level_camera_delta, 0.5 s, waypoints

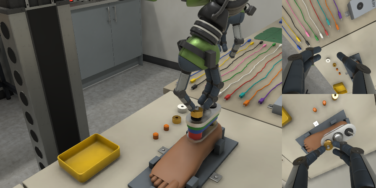R 118 299 517, 5 100 1, 91 -5 41, 17, tips 0 -17 145, 12 17 147, -12 16 146. L 261 273 798, 0 100 0, 27 0 -96, 40, tips 0 29 145, 12 -28 147, -12 -28 146. Base. Camera 464, -2 47 88, 100 4 0

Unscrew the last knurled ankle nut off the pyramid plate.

R500499501500634500489t500504499i500496499m500496500 L500500500500500500501t500500500i500499499m500499500 B500500500
